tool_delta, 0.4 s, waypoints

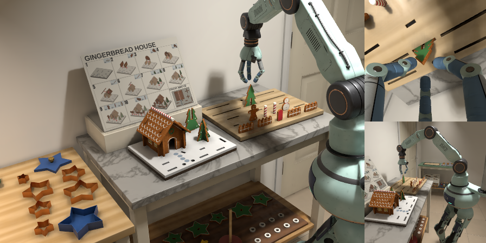R 266 621 1672, 0 100 0, -86 0 51, 30, tips 0 -23 146, 20 11 146, -20 12 147. Camera 1628, -2 44 90, 100 5 0

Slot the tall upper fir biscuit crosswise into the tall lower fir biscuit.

R500500524500500500499t500500500i500500500m500499500
